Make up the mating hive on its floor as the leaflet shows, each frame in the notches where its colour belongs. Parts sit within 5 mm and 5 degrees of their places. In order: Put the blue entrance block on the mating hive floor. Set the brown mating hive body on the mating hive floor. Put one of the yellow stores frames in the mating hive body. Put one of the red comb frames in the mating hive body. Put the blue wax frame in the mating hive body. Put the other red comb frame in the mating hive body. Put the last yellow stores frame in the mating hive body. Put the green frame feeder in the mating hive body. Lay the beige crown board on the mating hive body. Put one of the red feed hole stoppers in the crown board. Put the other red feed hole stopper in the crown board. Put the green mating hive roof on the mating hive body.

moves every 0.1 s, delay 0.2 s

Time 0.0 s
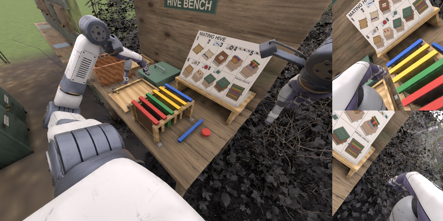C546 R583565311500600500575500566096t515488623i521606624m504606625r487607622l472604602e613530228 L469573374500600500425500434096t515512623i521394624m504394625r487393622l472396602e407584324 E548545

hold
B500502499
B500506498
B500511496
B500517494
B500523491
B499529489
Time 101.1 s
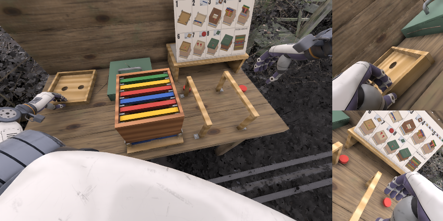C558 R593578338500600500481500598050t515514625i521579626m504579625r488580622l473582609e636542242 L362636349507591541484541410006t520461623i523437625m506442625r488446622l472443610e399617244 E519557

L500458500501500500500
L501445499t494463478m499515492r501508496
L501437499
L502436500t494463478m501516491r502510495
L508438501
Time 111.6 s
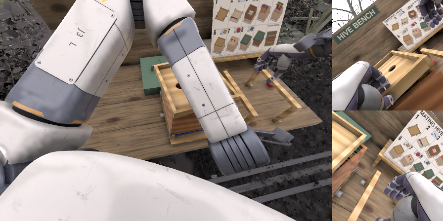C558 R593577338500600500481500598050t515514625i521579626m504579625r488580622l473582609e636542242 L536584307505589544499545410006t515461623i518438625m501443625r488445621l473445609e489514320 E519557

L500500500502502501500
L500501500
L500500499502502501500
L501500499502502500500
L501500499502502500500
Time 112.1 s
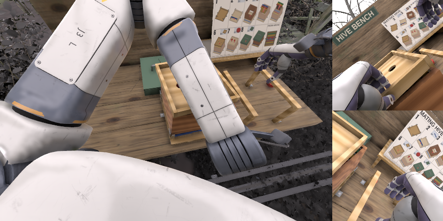C558 R593577338500600500481500598050t515514625i521579626m504579625r488580622l473582609e636542242 L536585307505589545497545411006t515461623i518438625m501443625r488445621l473445609e489514320 E519557

L500500500502502501500
L500500500502502501500
L500500500e500503503
L500501499502502500500i502527487r500507497
L500501499502502501500
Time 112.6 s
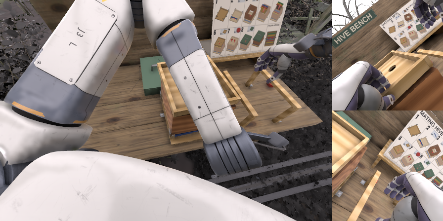C558 R593577338500600500481500598050t515514625i521579626m504579625r488580622l473582609e636542242 L536585307507589546494546411006t515461623i518438625m501443625r488445621l473445609e489514320 E519557

L500500500502502501500
L500500500502502501500
Lm504518489r502509496l497499500
L499501499502502500500r501508496l499500500
L500504499e502506503
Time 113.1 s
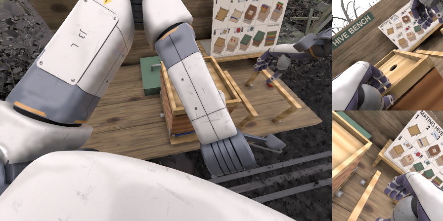C558 R593577338500600500481500598050t515514625i521579626m504579625r488580622l473582609e636542242 L536586307507588546490547412006t515461623i520438625m502442625r487445622l472444609e489515320 E519557

L501507500i500526487m501516490r501508496l501500500
L501505500r502509496l498499500
L501503500500500500500t499471485i500520491m502513493r501507497l499499500
Lt499490497i501507498m503506498r500503499l499500500
Lt501502500i501499500m502500500r500499500l501500500
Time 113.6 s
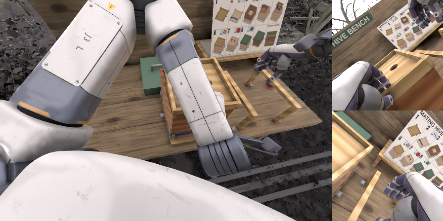C558 R593577338500600500481500598050t515514625i521579626m504579625r488580622l473582609e636542242 L537588307508588547489547413006t514461623i519437625m501442625r487444622l471443609e489517321 E519557

Lt500504500i501498500m501497500r500497500l501497500
L500502500t499505500i500496500m501496500r500495500l500495500
Lt499514500i501490499m501489499r500486499l500486500
Lt499513501i501491500m500491500r500490500
Lt500508501i501498500r500493500l501491500
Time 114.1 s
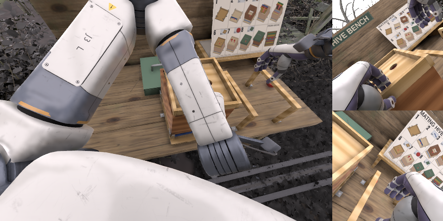C558 R593577338500600500481500598050t515514625i521579626m504579625r488580622l473582609e636542242 L537588307508588546489547412020t515468623i520431625m504435625r487437622l471437609e490518321 E519557

Li501503500m500499500
hold
Li500502500r501499500
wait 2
L500491500
L500481501
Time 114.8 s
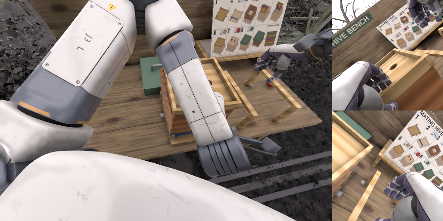C558 R593577338500600500481500598050t515514625i521579626m504579625r488580622l473582609e636542242 L537588307508588547489547413031t515477624i521430625m504430625r488429622l472428609e490518321 E519557

L498466503
L496458507t500495500i500504500m500505500r500505500l500505500e472470498
L490460520499500501500e459458494
L484470532497499501500t500495500i500505500r500505500e447455492
L479485543492498501500t501491498i500505499m500502499e438474502
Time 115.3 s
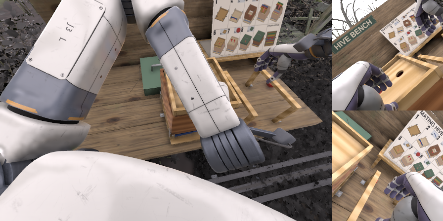C558 R593577338500600500481500598050t515514625i521579626m504579625r488580622l473582609e636542242 L536574309508588546489547412027t515474624i521432625m504433625r488432622l472431609e479506321 E519557

L477499547488498501500t500499500i500501500m500501500e435498513
L476509550487498502500t501491498i500504499m500503500e438514518
L476514551488499502500t500503501i500498501m500499501e444519515
L477515548490499501500i500499501m500500501e450525514
L477515548491499501500m500499500e454528512
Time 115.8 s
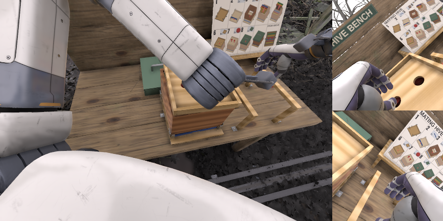C558 R593577338500600500481500598050t515514625i521579626m504579625r488580622l473582609e636542242 L526571330504595532491532406013t516465623i521438625m504437625r488435622l472433609e449503325 E519557

L477515547492499501500
L478514545492499501500
L483511535493499501500
L489508524495499501500
L495511512
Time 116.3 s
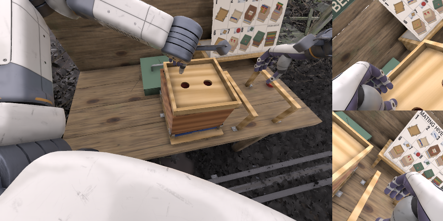C558 R593578338500600500481500598050t515514625i521579626m504579625r488580622l473582609e636542242 L515579353502599517492517402019t515470624i521436626m504436625r488435622l472433609e430515329 E519557

L498515504
L498516500
L497512499e500502501
L495506498
L493502497
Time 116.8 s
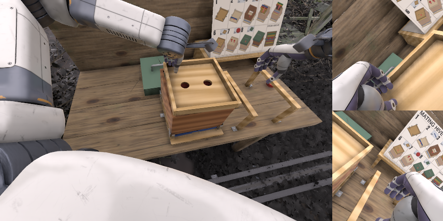C558 R593578338500600500481500598050t515514625i521579626m504579625r488580622l473582609e636542242 L512585357501599514492514401019t515470624i521436626m504436625r488435622l472433609e429519330 E519557

L493500496
L493500497
L493500497
L493500497r499500500
L495500498
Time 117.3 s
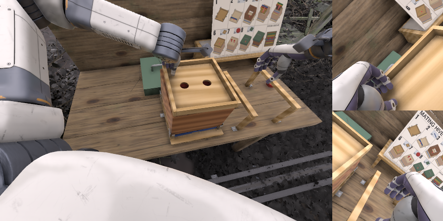C558 R593578338500600500481500598050t515514625i521579626m504579625r488580622l473582609e636542242 L509586356501599514492514401019t515470624i521436626m504436625r488435622l472433609e426519329 E519557

L498499499
L503496500
L506491501
L506481501
L504474500
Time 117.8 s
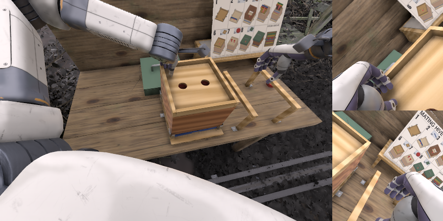C558 R593578338500600500481500598050t515514625i521579626m504579625r488580622l473582609e636542242 L508585355501599514492514401020t515470624i521436626m504436625r487435622l472433609e425518329 E519557

L503475500
L502481500e500489495
L501491500
hold
hold
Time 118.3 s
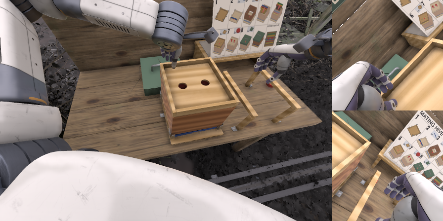C558 R593578338500600500481500598050t515514625i521579626m504579625r488580622l473582609e636542242 L510575355501599514492514401020t515470624i521436626m504436625r487435622l472433609e425513327 E519557

hold
B501498502
B505492509
B510483519
B514474529
B519465538
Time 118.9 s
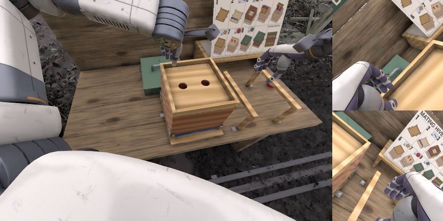C558 R593577338500600500481500598050t515514625i521579626m504579625r488580622l473582609e638542244 L510575355501599514492514401020t515470624i521436626m504436625r487435622l472433609e426514327 E519557

B522457545
B524449553
B524444558
B524439562
B522436564
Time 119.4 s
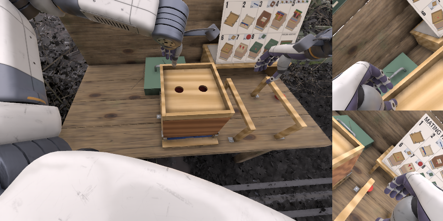C558 R593578338500600500481500598050t515514625i521579626m504579625r488580622l473582609e639542245 L510575355501599514492514401020t515470624i521436626m504436625r487435622l472433609e426514325 E519557

B519433565
B516432565
B512435563
B508440559
B505445554
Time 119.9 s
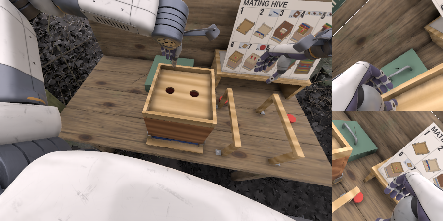C558 R593578338500600500481500598050t515514625i521579626m504579625r488580622l473582609e638542245 L510575355501599514492514401020t515470624i521436626m504436625r487435622l472433609e426514325 E519557

B502451547
B500459539
B499469530
B499479521
B499490511
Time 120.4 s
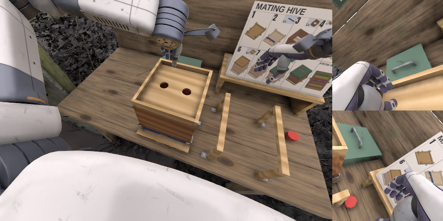C558 R593578338500600500481500598050t515514625i521579626m504579625r488580622l473582609e637542243 L510575355501599514492514401020t515470624i521436626m504436625r487435622l472433609e425514326 E519557

hold
hold
hold
hold
R501502500m500501500l500501500 L501499501t500501500i500499500r501499500
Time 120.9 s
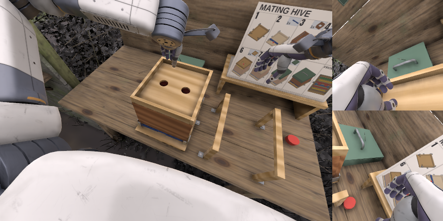C558 R593578338500600500481500598050t515514625i521579626m504579625r488580622l473582609e636542242 L510575355501599514492514401020t515470624i521436626m504436625r487435622l472433609e426513327 E519557

R498508501500499500500t500492500i500508500m500508500r500508500l500506501 L502495506t500508500i500492500m500492500r501492500l500492500
R494518502500498500500 L503491514r500492500
R490532505500497500500 L506495528500502500500
R489543506500496500500l500502499 L509503538499505500500
R487550508500495500500 L509509541498510501500e501512506
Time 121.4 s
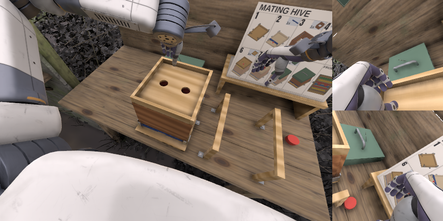C558 R591582339500600500480500598064t515507625i521587626m504586625r488587622l472588610e636544244 L511573359501599514492514401033t515477624i521429626m504429625r488428622l472426609e426514328 E519557

R486552508500495500500 L509511539498515501500e498512505
R485552507500495500500 L509514540498518500500e500515506
R486551506500495500500 L509517545498517500500e505518508
R487550507500495500500 L510519548498516500500
R487547507500495500500 L511519547498516501500
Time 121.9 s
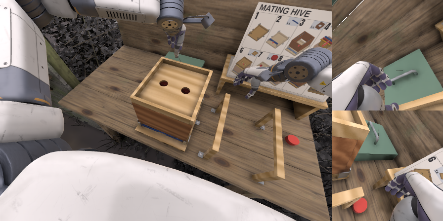C558 R585607343500600500472500596066t515506625i521587626m504587625r488588622l473586610e634554249 L516578379502600510471510405035t515478624i521428626m504428625r487427622l472425609e427521331 E519557

R490538506500496500500 L510519543498518501500
R493525504 L509520538498518500500
R496512502501499500500 L508526536499513500500
R498505500 L508534535500507500500e525526509
L507542530e526526508
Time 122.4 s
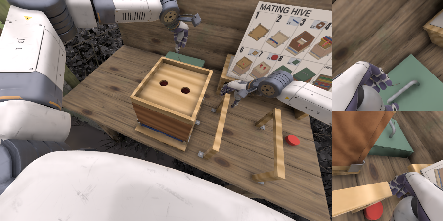C558 R580625345500600500466500594066t515506625i521587626m504587625r488588622l473586610e631561254 L521587399503600504445505416035t515478624i521428626m504428625r487427622l472425609e436533336 E519557

L506546523e522528506
L503540512e513522503
L501529505
L500515501
hold
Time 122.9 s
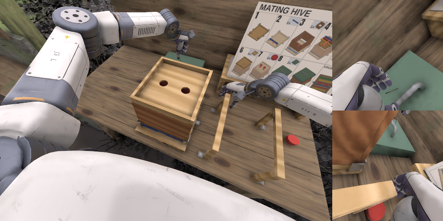C558 R579626345500600500465500594066t515506625i521587626m504587625r488588622l473586610e631561254 L523607411502600504442505419035t515478624i521428626m504428625r487427622l472425609e445544338 E519557

hold
hold
R500506500
R500513500500500501500
R500520500
